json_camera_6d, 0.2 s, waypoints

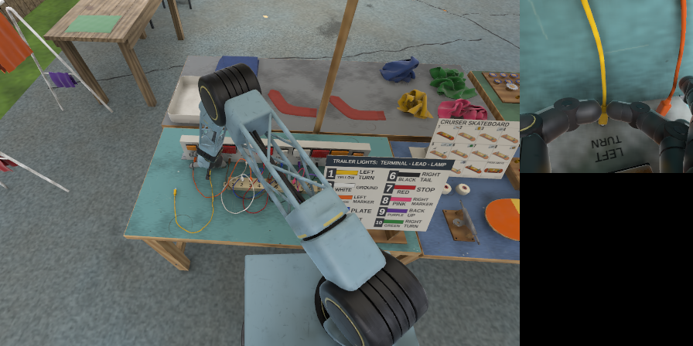R -253 -46 1267, -19 17 97, -97 -18 -16, 4, tips 0 -18 157, 30 95 176, 0 10 161, -30 102 174. Base. Head -2 57. Camera 1913, 0 -55 -83
{"arm": {"position": [-0.253, -0.046, 1.267], "rotation": [-0.150, 0.968, -0.200, -0.971, -0.182, -0.155], "gripper": 0.004, "thumb": [0.000, -0.018, 0.157], "index": [0.030, 0.095, 0.176], "middle": [0.000, 0.010, 0.161], "ring": [-0.030, 0.102, 0.174]}, "base": [0.000, 0.000, 0.000], "head": [-0.027, 0.988]}

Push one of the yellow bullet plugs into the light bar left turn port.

{"arm": {"position": [-0.253, -0.046, 1.268], "rotation": [-0.152, 0.968, -0.200, -0.971, -0.184, -0.154], "gripper": 0.001, "thumb": [0.000, -0.008, 0.152], "index": [0.030, 0.095, 0.176], "middle": [0.000, -0.006, 0.151], "ring": [-0.030, 0.107, 0.171]}, "base": [0.000, 0.000, 0.000], "head": [-0.029, 0.987]}
